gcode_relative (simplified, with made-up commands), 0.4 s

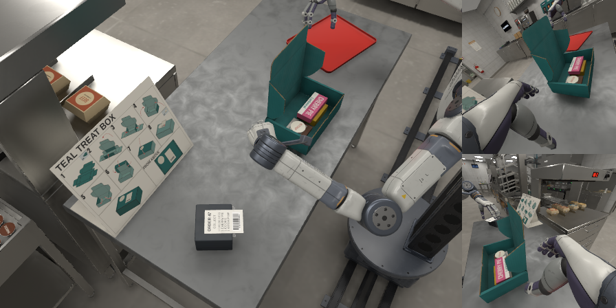R 601 -94 1095, -32 51 -80, 75 65 13, 75, tips 15 2 125, 21 91 125, 4 92 126, -13 92 122, -28 94 108. L 516 430 1027, -2 -24 -97, -66 73 -17, 96, tips 15 12 123, 21 -106 124, 4 -106 126, -12 -107 122, -28 -104 102. Base. Camera 226 1114 2010, 31 -49 -81, -85 -53 0

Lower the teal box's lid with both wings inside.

T1 G91 G1 X2.0 Y24.8 Z-24.1 A0.0 B0.0 C0.0 S62.1
T1 M100 (thumb) 0.6 11.0 -0.4
T1 M100 (index) 0.0 -6.5 0.0
T1 M100 (middle) 0.0 -4.9 -0.6
T1 M100 (ring) 0.0 -1.1 0.0
T1 M100 (little) 0.0 -1.1 0.3
T2 G91 G1 X49.4 Y-39.2 Z17.1 A-7.7 B9.5 C-2.0 S70.6
T2 M100 (thumb) 0.0 -14.5 0.4
T2 M100 (index) -0.1 14.9 0.8
T2 M100 (middle) 0.0 14.3 -0.2
T2 M100 (ring) 0.0 13.9 0.2
T2 M100 (little) 0.8 11.1 5.0
